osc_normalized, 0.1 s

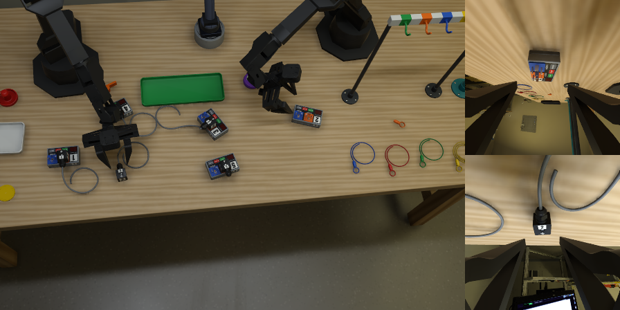R 438 -339 64, 61 5 -79, -8 100 0, 45. L 327 197 80, 29 67 -68, -92 39 0, 66. Camera 1023 -213 1412, -38 14 -92, 19 98 7

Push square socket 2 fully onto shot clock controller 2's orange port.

[0.004, -0.001, -0.012, -0.003, 0.003, 0.002, -0.35, 0.002, 0.001, -0.014, 0.000, 0.000, 0.000, -1.00]
